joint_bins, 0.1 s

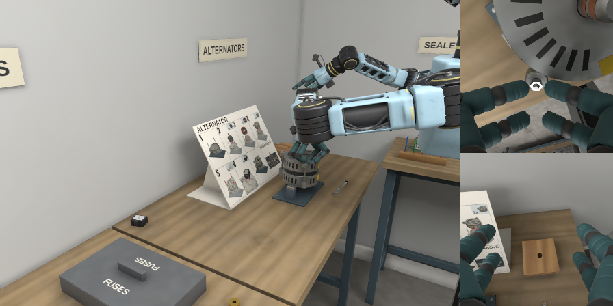R joints 55 63 -42 119 43 -78 141, 585 -301 330, 78 -9 -61, -11 -99 0, 87, tips 19 -52 131, 19 52 131, -19 52 131, -19 -52 131. L joints 76 18 -85 90 -98 98 -49, 425 33 140, -14 9 -99, -52 -85 -1, 13, tips 19 15 109, 19 -14 108, -19 -14 109, -19 14 108. Torso joints 786. Base. Camera 83 1064 565, 50 -79 -34, -84 -54 0

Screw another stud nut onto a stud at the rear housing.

128 128 128 128 128 128 128 198 128 128 128 128 128 128 128 128 128 128 128 128 125 131 132 131 128 123 172 28 128 128 128 128 128 128 128 128 128 128 128 128 128 128 128 128
